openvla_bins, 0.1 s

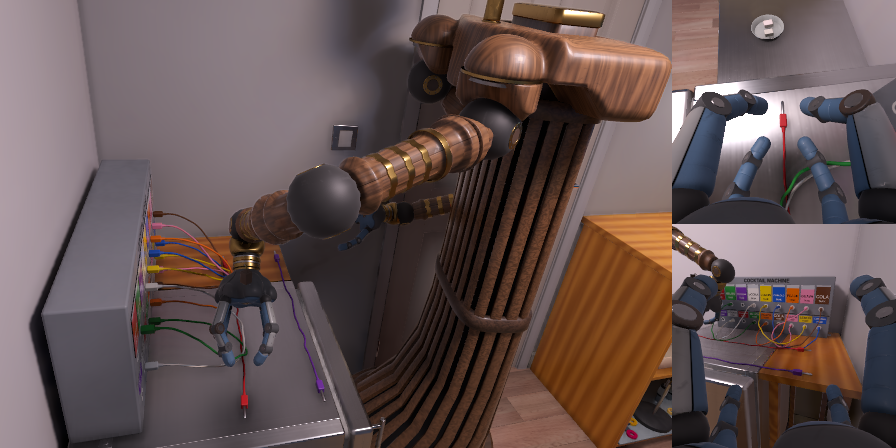R 1 -33 1510, -82 1 -57, -54 31 78, 195, tips 0 -110 179, 109 0 179, 0 109 179, -109 0 179. L -188 273 992, 4 95 -32, -57 -24 -78, 61, tips 0 41 179, 40 0 179, 0 -40 179, -41 0 179. Base. Camera 810, 10 -89 -45

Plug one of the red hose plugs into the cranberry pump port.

128 128 128 128 128 128 255 128 128 128 128 128 128 128 128 128 128 128 128 128 131 128 128 127 127 80 128 128 128 128 128 128 128 128 128 128 128 128 128 128 128
